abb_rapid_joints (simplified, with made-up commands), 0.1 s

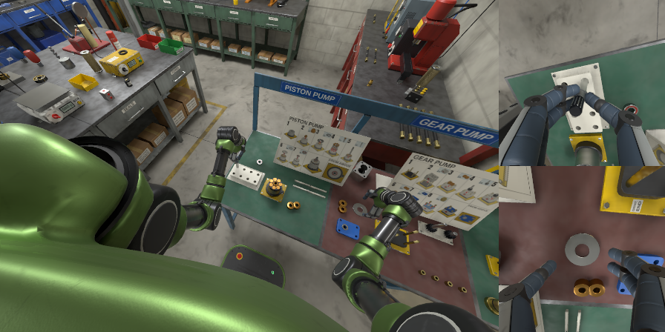R joints 25 14 83 24 -64 142, 584 -407 881, 0 0 -100, -99 -16 0, 76, tips 0 -47 145, 12 47 147, -12 46 147. L joints 12 12 95 16 -79 149, 562 302 923, -14 5 -99, 93 -33 -15, 6, tips 0 12 144, 12 -11 146, -12 -12 146. Torso joints 709. Base. Camera 98 27 1700, 49 21 -85, 39 -92 0
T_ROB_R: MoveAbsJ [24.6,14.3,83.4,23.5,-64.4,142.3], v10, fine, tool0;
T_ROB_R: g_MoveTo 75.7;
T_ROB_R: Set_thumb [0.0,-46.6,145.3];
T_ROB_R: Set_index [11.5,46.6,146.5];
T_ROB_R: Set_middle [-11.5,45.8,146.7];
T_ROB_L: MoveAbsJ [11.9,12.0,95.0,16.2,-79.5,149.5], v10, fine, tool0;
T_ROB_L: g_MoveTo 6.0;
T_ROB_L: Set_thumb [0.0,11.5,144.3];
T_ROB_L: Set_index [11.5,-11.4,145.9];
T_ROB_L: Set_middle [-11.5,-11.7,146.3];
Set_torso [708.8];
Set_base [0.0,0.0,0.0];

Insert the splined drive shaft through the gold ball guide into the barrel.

T_ROB_R: g_MoveTo 75.8;
T_ROB_R: Set_thumb [0.0,-46.9,145.3];
T_ROB_R: Set_index [11.5,46.8,146.4];
T_ROB_R: Set_middle [-11.5,45.6,146.6];
T_ROB_L: MoveAbsJ [11.8,12.1,95.6,16.1,-80.2,149.7], v30, fine, tool0;
T_ROB_L: g_MoveTo 0.0;
T_ROB_L: Set_thumb [0.0,-0.6,138.9];
T_ROB_L: Set_index [11.5,-1.6,142.1];
T_ROB_L: Set_middle [-11.5,0.2,141.4];
